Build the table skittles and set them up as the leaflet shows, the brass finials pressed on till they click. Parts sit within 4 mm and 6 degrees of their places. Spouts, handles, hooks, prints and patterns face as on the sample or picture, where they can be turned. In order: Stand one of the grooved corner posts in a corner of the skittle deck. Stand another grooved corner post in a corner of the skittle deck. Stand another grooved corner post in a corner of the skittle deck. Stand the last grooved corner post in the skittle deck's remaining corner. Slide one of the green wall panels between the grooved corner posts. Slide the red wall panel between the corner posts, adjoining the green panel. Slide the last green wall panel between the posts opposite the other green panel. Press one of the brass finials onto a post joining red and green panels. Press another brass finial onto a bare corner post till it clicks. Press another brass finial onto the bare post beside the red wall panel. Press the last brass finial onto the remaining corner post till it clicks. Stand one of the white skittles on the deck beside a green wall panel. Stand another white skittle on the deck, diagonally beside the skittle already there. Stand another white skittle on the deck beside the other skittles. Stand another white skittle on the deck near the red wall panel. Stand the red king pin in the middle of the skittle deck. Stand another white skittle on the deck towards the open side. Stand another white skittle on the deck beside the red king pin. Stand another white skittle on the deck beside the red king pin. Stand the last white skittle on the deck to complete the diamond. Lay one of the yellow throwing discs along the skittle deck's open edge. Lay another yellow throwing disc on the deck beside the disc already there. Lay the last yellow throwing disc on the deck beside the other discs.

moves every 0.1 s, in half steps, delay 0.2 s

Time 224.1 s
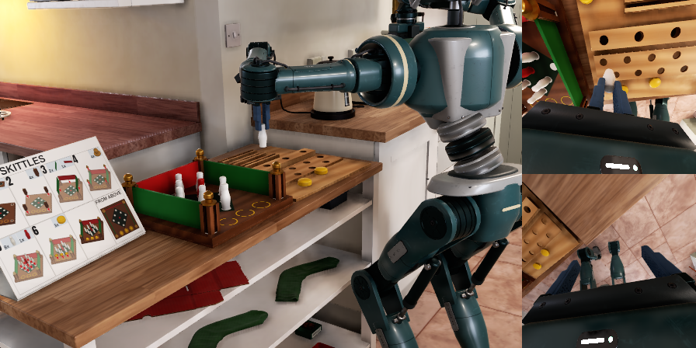C517 R612559744500600501588500548110e686518749 L492594672500600500584500555015e495547598

L433500421500494500500
L435504422499494502500
L437510425499492502500
L448532439500492500500
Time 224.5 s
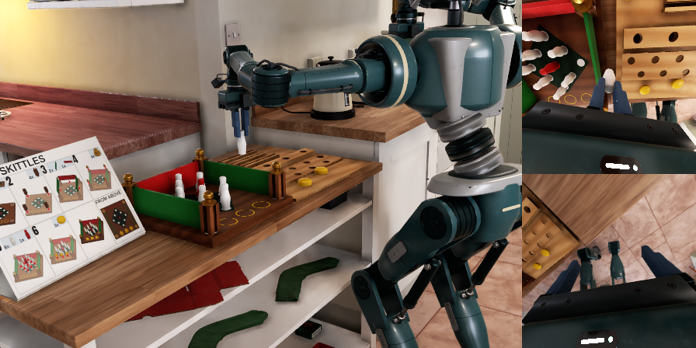C517 R612559745500600501588500548110e686518749 L476594652501600500580500560015e504548582

L462552454500494500500
L478550475
L491536492
L498518499
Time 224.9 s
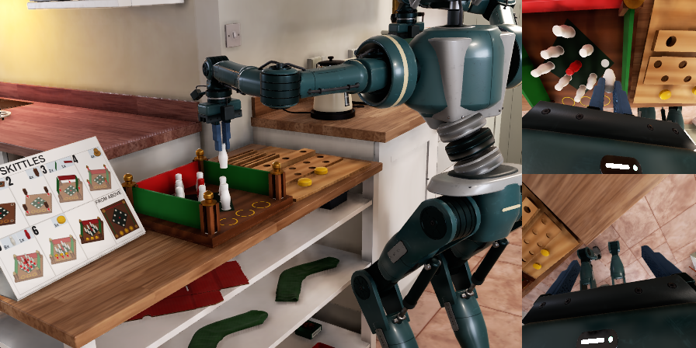C517 R612559745500600501588500548110e686518749 L466601641501600500577500563015e507547578

hold
Re499500502 Le501508498
hold
hold
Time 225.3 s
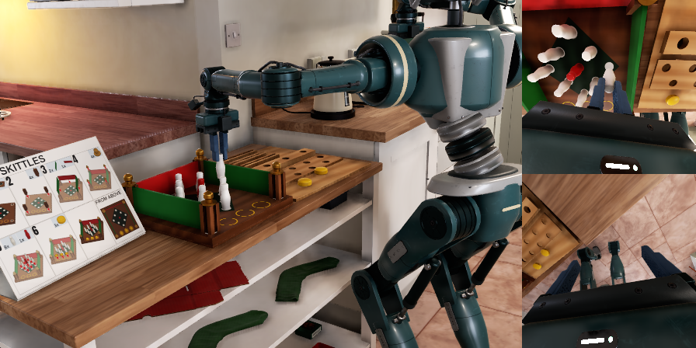C517 R612559745500600501588500547110e686518749 L465606639500600500577500563015e507547577

hold
L500520500
L500540500
L500546500
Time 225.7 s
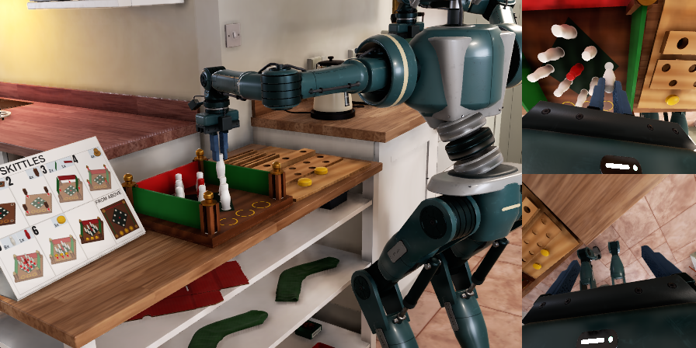C517 R612559745500600501588500548110e686518749 L465606640500600500577500563015e507548577

L500544500
L500534500
L500522500
L499510502
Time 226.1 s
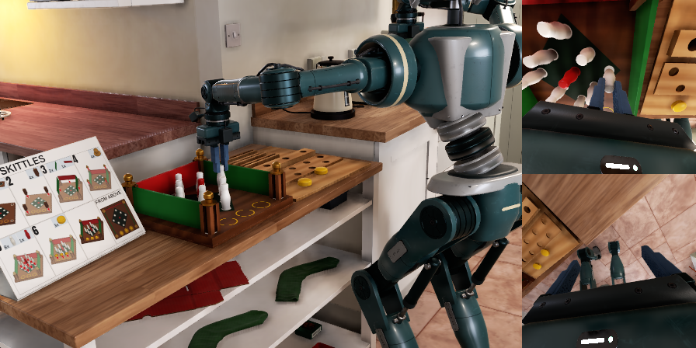C517 R612559745500600501588500548110e686518749 L465616639500600499577500563015e506548578

hold
hold
L500502500500500500528
hold
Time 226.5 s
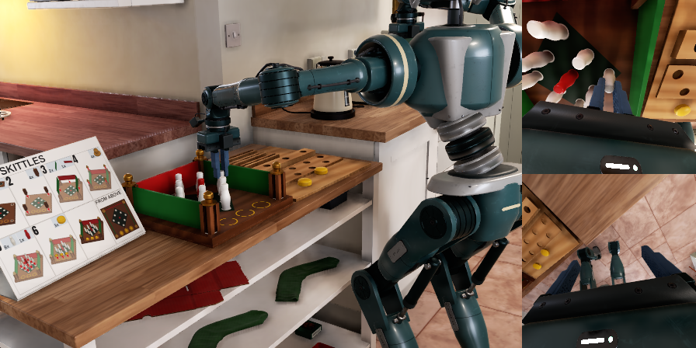C517 R612559745500600501588500547110e686518749 L465618639500600499577500563015e506548579

hold
hold
hold
hold
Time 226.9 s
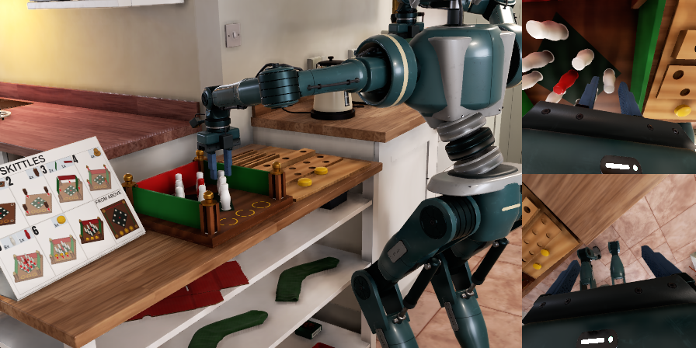C517 R612559745500600501588500547110e686518749 L465618639500600499577500563043e506548579

L500498500
L500492500
L500484500
L500472500
L500464500
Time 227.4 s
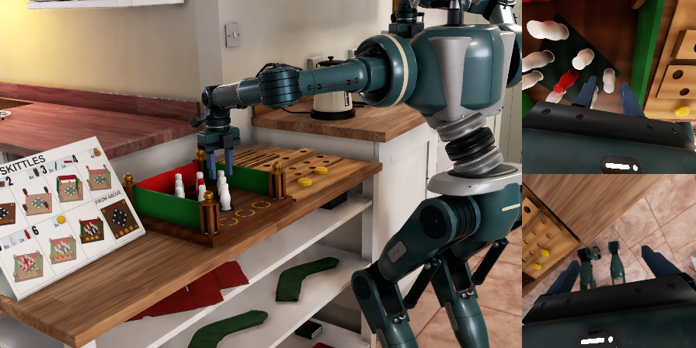C517 R612559745500600501588500547110e686518749 L465618639500600499577500563043e506548579

L502464501500498500500
L500464507
L495454527500496500500
L490448552500492500500
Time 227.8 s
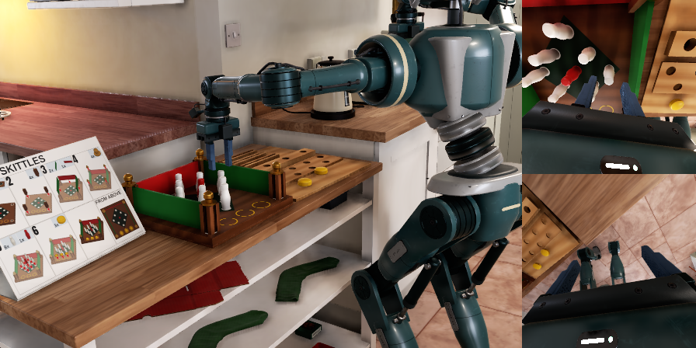C517 R612559745500600501588500548110e686518749 L465610640500600500577500564043e507547578

L486464578500492500500
L483486595500492500500
L482498604500492500500
L482500604500490500500
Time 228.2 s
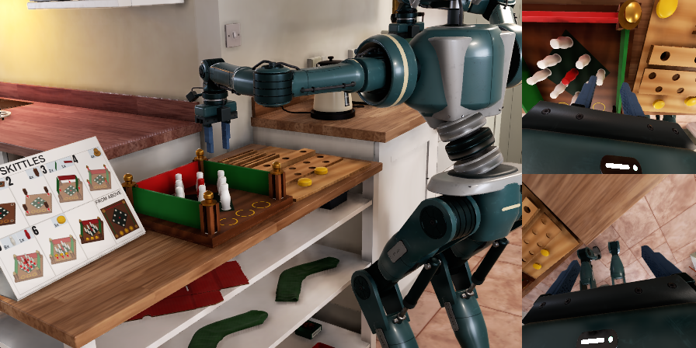C517 R612559744500600501588500547110e686518749 L463601650500600500574500567043e501547586

Re500500500 L483500602500490500500e470498596
L482504601500492500500e478496599
L482520596502492501500e486500594
L486544582500492500500
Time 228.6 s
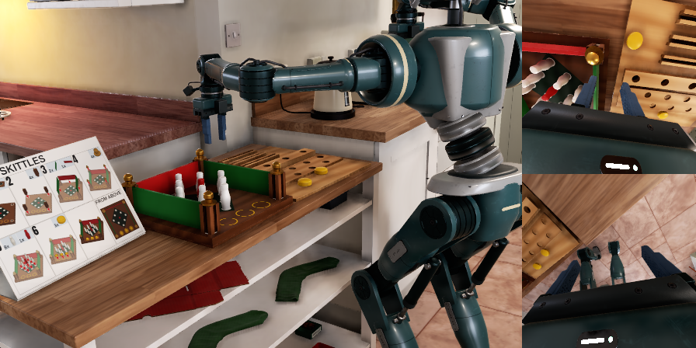C517 R612559745500600501588500548110e686518749 L458601676500600499568500573043e492547612

L490568557500492500500
L494580529502492501500
L498566511
L499542502
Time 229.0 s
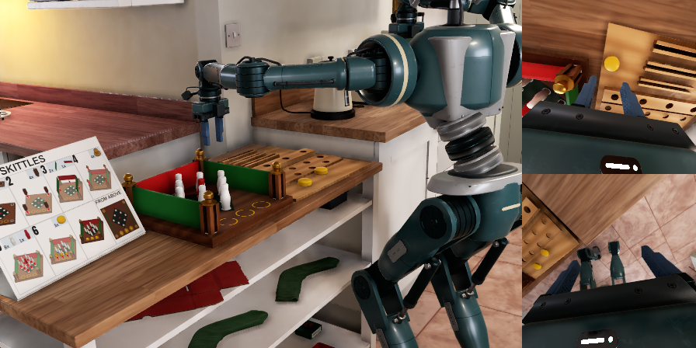C517 R612559745500600501588500548110e686518749 L456612692501600499564500577043e491551627

L500520500
L500506500
hold
hold
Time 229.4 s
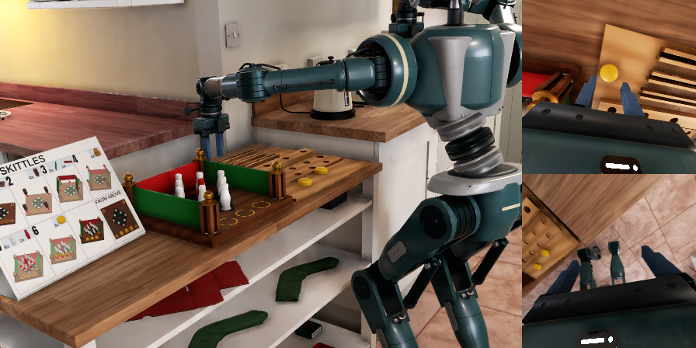C517 R612559745500600501588500548110e686518749 L455620692500600500563500578043e491553627

hold
L500522500500498500514
L500544500
L500554500
L500550500
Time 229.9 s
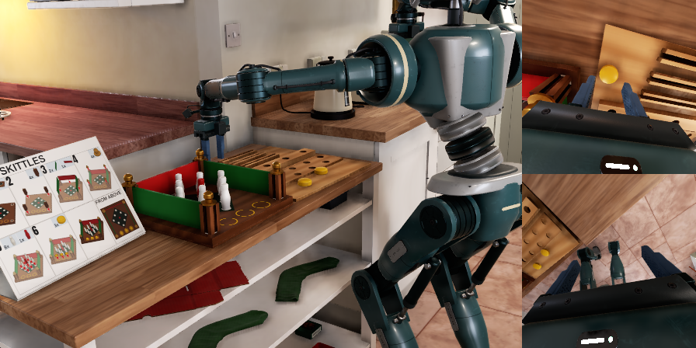C517 R612559745500600501588500547110e686518749 L455623692500600500562500578053e491554628

L500538500
L500524500
L500512500
hold
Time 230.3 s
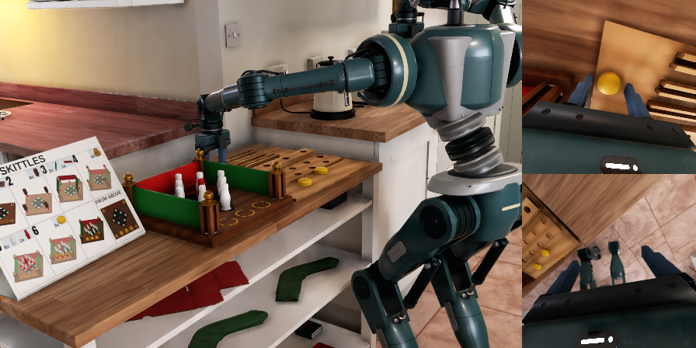C517 R612559745500600501588500547110e686518749 L455633692500600500562500578057e491557630

hold
hold
L500500500499500502477
hold
hold
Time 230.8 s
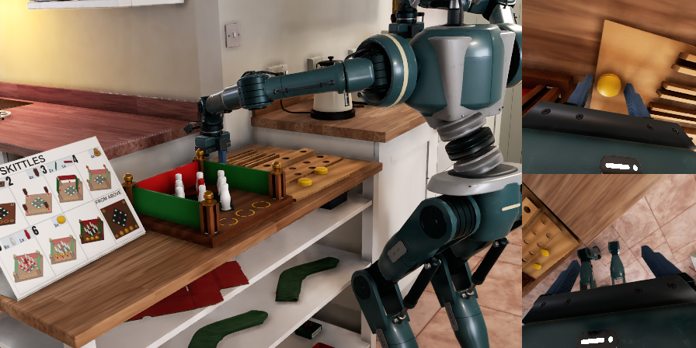C517 R612559745500600501588500547110e686518749 L455634692500600500562500578057e491558630

hold
hold
hold
L500492500500500500493
L500478500500500500504
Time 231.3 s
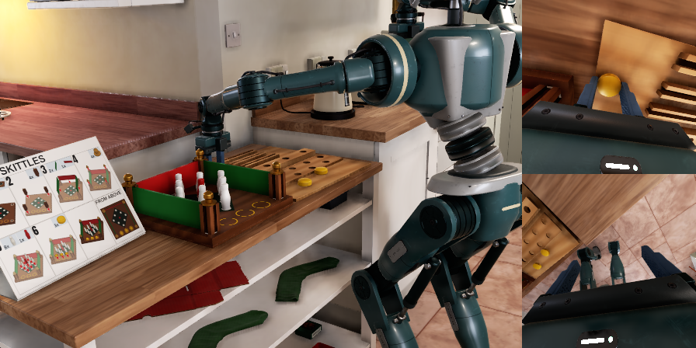C517 R612559745500600501588500548110e686518749 L455634692499600499562501578039e491558630

L500470500
L501466498498496499500
L501452494499488497500
L500428488500482500500
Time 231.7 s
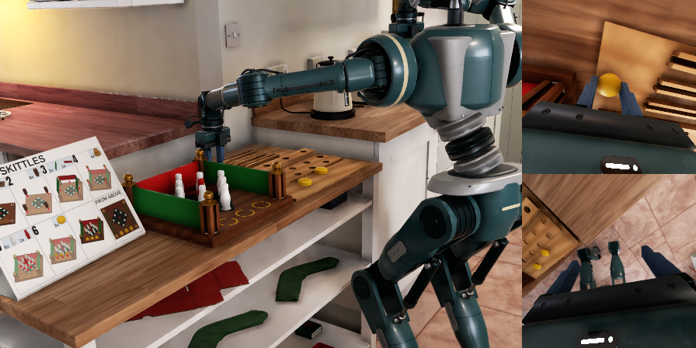C517 R612559745500600501588500548110e686518749 L455629692499600499562501578039e491557629

L503410476500478500500
L507408457500476500500
L509420438500474500500
L513438419498474499500
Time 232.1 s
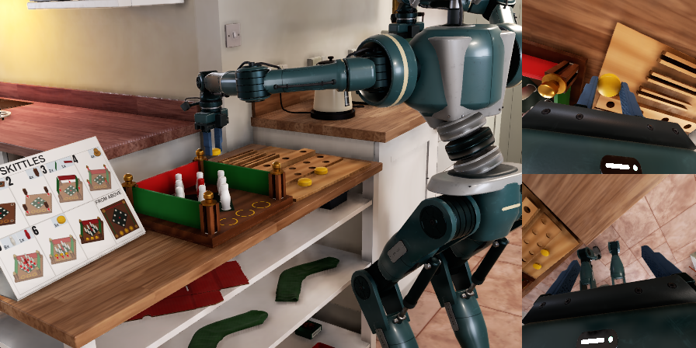C517 R612559745500600501588500547110e686518749 L456610687499600500548501588039e491550620

L515458409499474497500
L515478400501474498500
L514490394500476500500
L515498393498476499500
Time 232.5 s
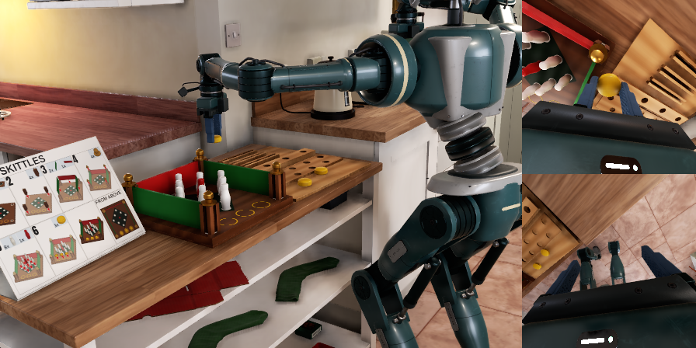C517 R612559745500600501588500548110e686518749 L460600667500600500529500596039e494548601

L516502395498474499500e541500412
L516502395500474500500e547504417
Re502502501 L516500395500474500500e554508421
L516500395498476499500
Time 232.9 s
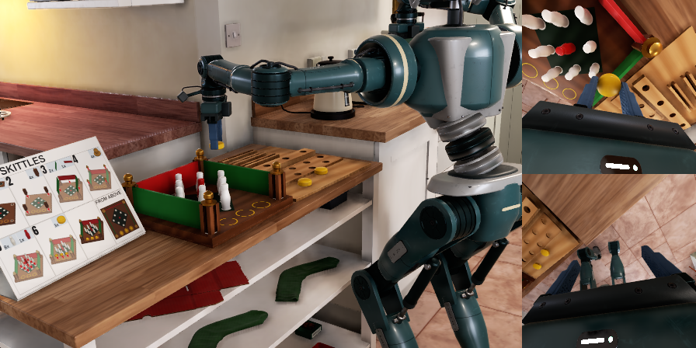C517 R612559745500600501588500547110e686518749 L463600647500600499512501599039e501547586

L516502395498476499500
L517502394498474499500
L517502394500474500500e568506445
L516506395500476500500e566506451
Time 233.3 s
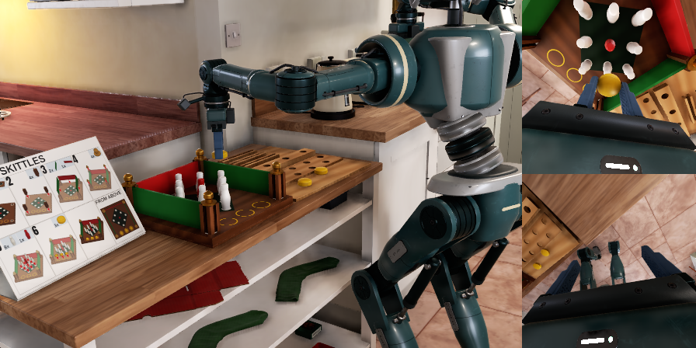C517 R612559745500600501588500548110e686518749 L467600620500600499490501600039e518548566

L515516397500476500500e564508459
L514530402500474500500
L512550417500474500500
L510568436498476499500
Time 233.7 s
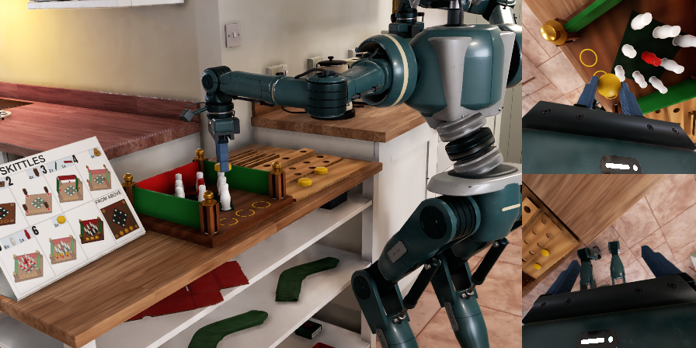C517 R612559745500600501588500548110e686518749 L471603598500600500471500596039e533550556

L505568461498482499500e518516492
L501550482
L500528496500498500500
L500510500
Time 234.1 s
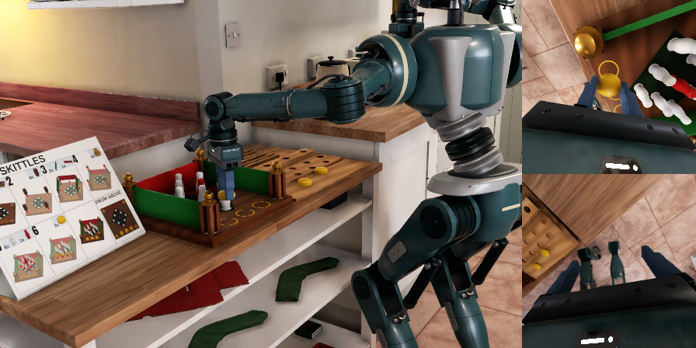C517 R612559745500600501588500548110e686518749 L473616588501600499459501591039e538551554

hold
hold
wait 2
L500518500
L500536500
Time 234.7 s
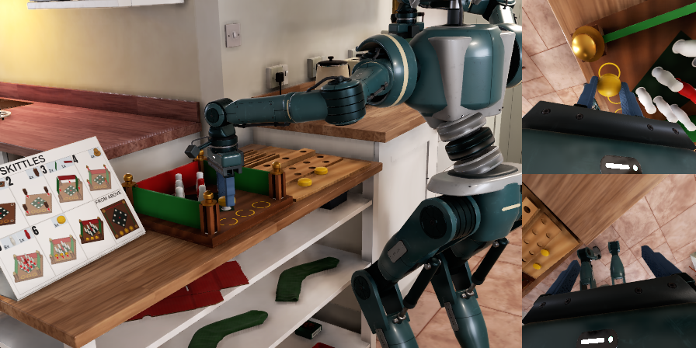C517 R612559745500600501588500547110e686518749 L473618588501600499459501591039e538552554

L497544501
L499540502e496512502
L500530500e499514502
L500520500
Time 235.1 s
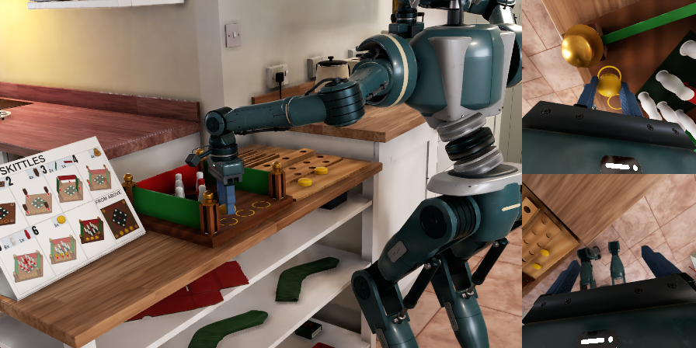C517 R612559745500600501588500547110e686518749 L473626588501600499459501591039e537554554

L500510500
hold
L500500500
hold
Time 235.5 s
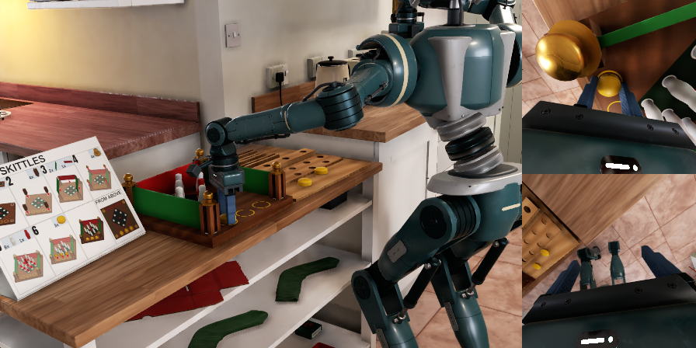C517 R612559745500600501588500548110e686518749 L473629588501600499459501591039e536555555

hold
L500500500500500500518
hold
hold
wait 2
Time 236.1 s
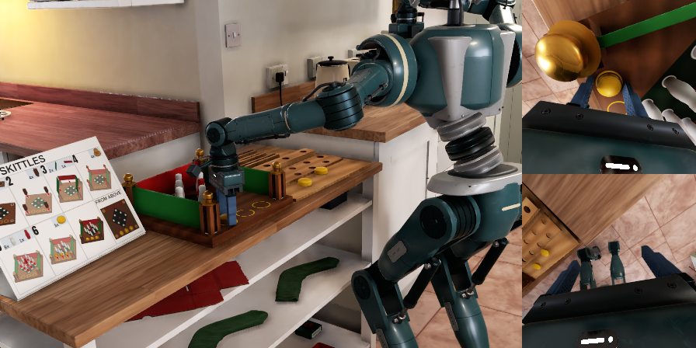C517 R612559745500600501588500547110e686518749 L473629588501600499459501591056e536555555

hold
L500496500
L500492500
L500484500
L500476500
L500470500
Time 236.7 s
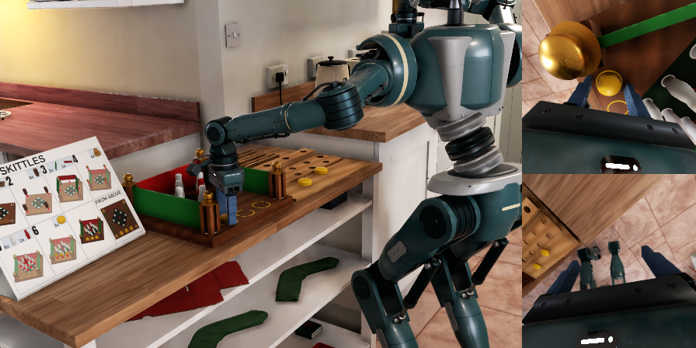C517 R612559745500600501588500547110e686518749 L473629588501600499459501591057e537555555

L503468499500502500500
L503452502501506498500e507496497
L506428506503510495500
L514414520503512495500
